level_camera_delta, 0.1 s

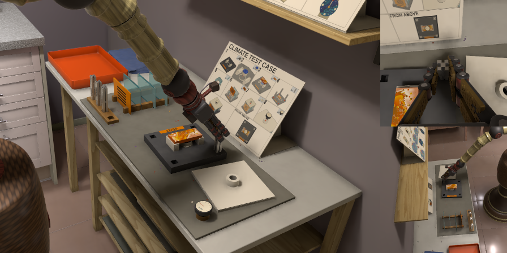R 151 729 1185, 56 77 32, 50 1 -87, 18. Camera 836, 4 52 86, 100 -7 0

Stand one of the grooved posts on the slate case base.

R500505501500500500521
